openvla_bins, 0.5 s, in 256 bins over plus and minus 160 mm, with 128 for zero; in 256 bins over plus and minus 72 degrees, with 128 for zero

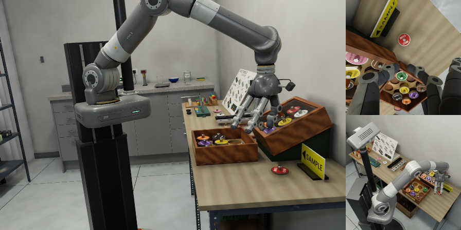R 326 30 969, 7 97 23, -83 19 -52, 18, tips 0 -22 175, 30 122 160, 0 20 178, -30 124 157. Base. Camera 439, -8 -97 -23

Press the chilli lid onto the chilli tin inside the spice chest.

153 178 103 129 133 129 35 128 128 128 128 128 128 128 128 128 128 128 128 128 128 128
